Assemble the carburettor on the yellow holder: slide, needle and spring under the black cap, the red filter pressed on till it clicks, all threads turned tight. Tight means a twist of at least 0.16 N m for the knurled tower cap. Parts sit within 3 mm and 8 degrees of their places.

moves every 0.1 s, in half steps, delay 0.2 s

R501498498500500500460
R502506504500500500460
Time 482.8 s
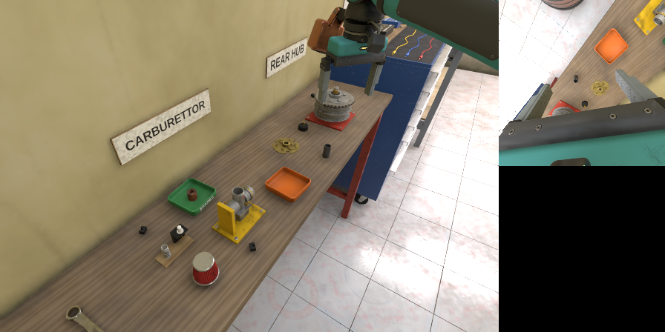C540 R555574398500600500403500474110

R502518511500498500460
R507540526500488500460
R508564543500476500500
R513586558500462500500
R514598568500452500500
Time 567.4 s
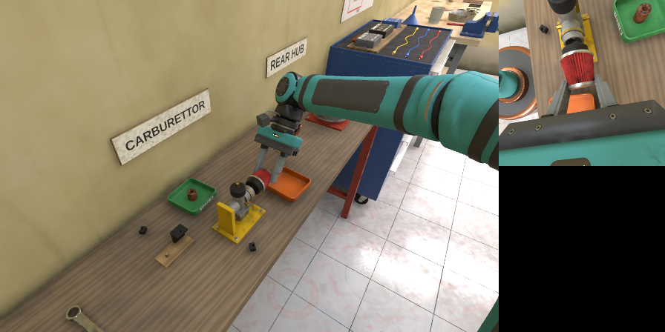C540 R508625384466582454419500559042

R492498486
R492496486
R492496486
R494496487
R492498486
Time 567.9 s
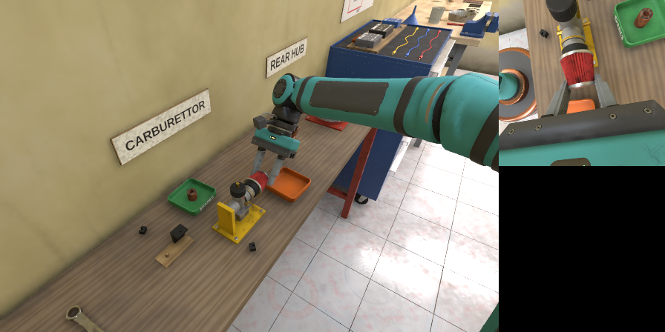C540 R507625382466582454419500559042

R492498486
R494498487
R492496486
R490498482
R488498481
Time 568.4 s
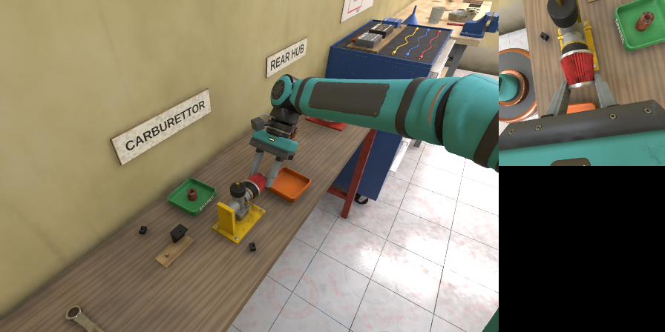C540 R506625380466582454419500559042

R490498482
hold
hold
R495498490
R499498497
R501498498
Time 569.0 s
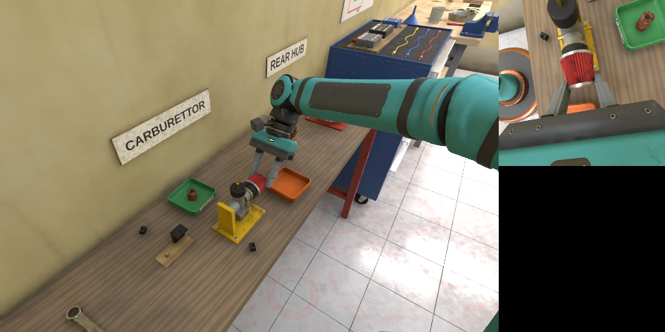C540 R506625380466583455419499559042

R502498501
R502498501
hold
hold
hold
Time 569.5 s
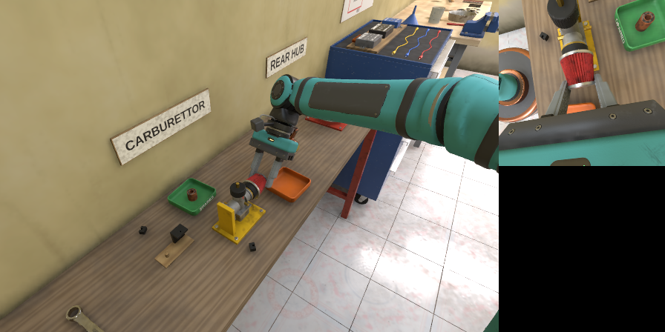C540 R506625380466582454419499559042

hold
R502498501498498499512
hold
hold
hold
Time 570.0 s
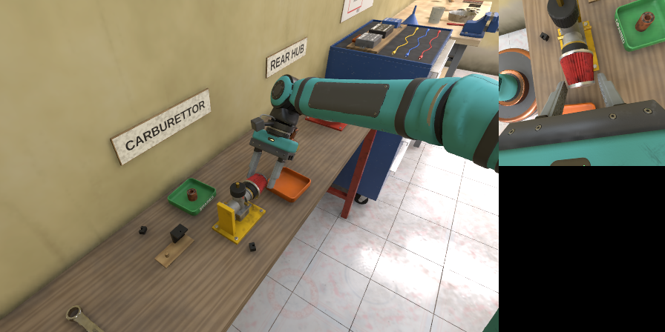C540 R506625381467582454419500559054

R504492500499500502512
R508482505
R515462514
R522436526
R526412533
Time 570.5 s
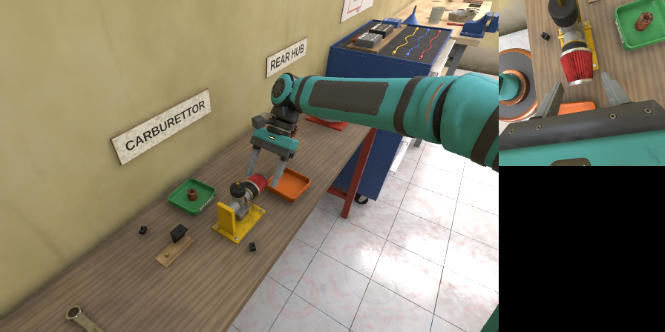C540 R507623382466581453419500559066

R528396534
R524396529
R519406522
R512426515
R509448508
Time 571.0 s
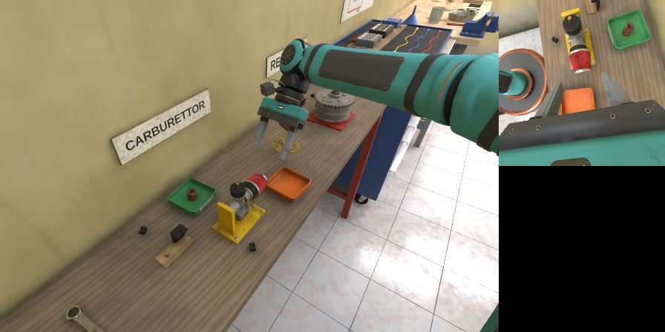C540 R512603389466582453419500559066

R505468503500500500500
hold
hold
hold
R501498498
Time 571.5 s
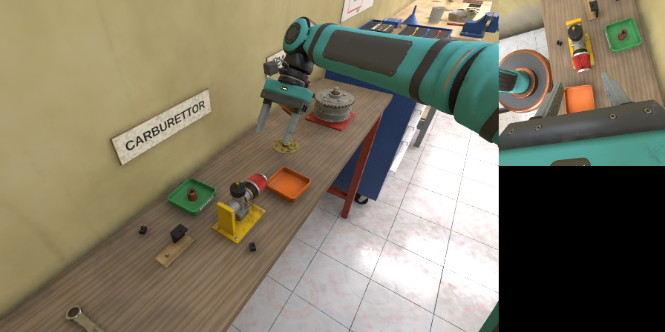C540 R513596390466582453419500559066

hold
hold
hold
hold
hold
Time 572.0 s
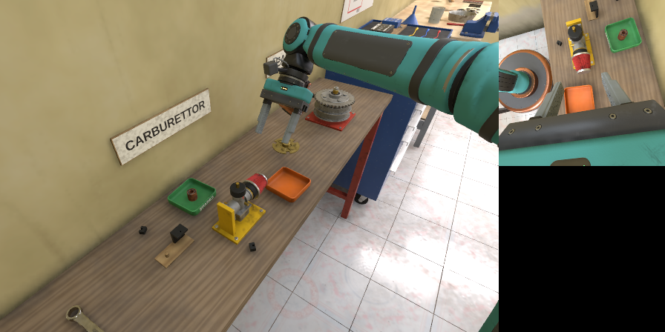C540 R513596390466582453419500559066

hold
hold
hold
hold
hold
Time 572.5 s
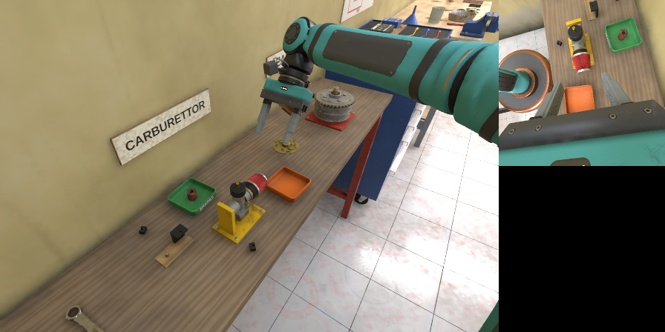C540 R513596390466582453419500559066

done
